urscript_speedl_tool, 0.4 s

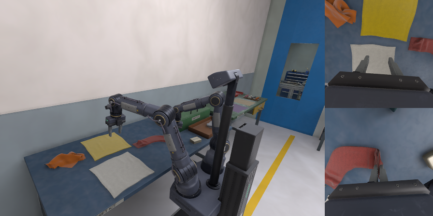R 125 663 1240, -10 99 0, 99 10 -4, 4. L -266 522 960, -9 99 10, 71 0 70, 56. Base. Camera 1523, 2 33 94, 100 -6 0

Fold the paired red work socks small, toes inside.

speedl(in_tool([-0.017, -0.064, -0.062, -0.12, 0.01, -0.22]), a=5) # right
rq_move(255) # right
speedl(in_tool([0.000, 0.000, 0.000, 0.00, 0.00, 0.00]), a=5) # left
rq_move(124) # left
set_base([0.000, 0.000, 0.000])
